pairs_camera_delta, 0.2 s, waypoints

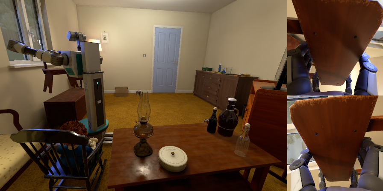R -1169 -543 1754, -95 0 31, 7 97 23, 110, tips 0 -68 145, 23 59 147, 0 60 147, -23 60 147. L -1234 -511 1641, -77 -9 64, -8 -97 -23, 113, tips 0 72 146, 23 -58 147, 0 -59 147, -23 -60 147. Base. Camera 652, 2 -96 -28

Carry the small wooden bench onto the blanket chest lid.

R: position x=+2 y=-2 z=+0 rotation rx=+0.2 ry=+0.1 rz=-0.3 grip=-15 thumb thumb_x=+0 thumb_y=+24 thumb_z=+3 index index_x=+0 index_y=-17 index_z=+2 middle middle_x=+0 middle_y=-17 middle_z=+2 ring ring_x=+0 ring_y=-17 ring_z=+2 | L: position x=+2 y=-2 z=-1 rotation rx=-0.5 ry=+0.4 rz=-1.5 grip=-15 thumb thumb_x=+0 thumb_y=-18 thumb_z=+5 index index_x=+0 index_y=+16 index_z=+1 middle middle_x=+0 middle_y=+17 middle_z=+1 ring ring_x=+0 ring_y=+17 ring_z=+2 | base forward=+11 left=+8 turn_left=-1.4
